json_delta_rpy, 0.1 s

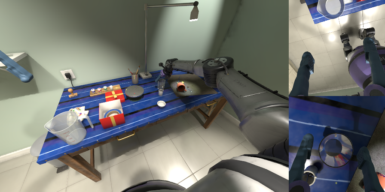R 743 -466 90, 50 -2 -87, -5 -100 0, 90. L 430 210 407, 0 0 -100, 0 -100 0, 100. Camera 119 -33 522, 71 -30 -64, -39 -92 0

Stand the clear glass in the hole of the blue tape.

{"right": {"position": {"x": 0.6, "y": -0.4, "z": -6.8}}}
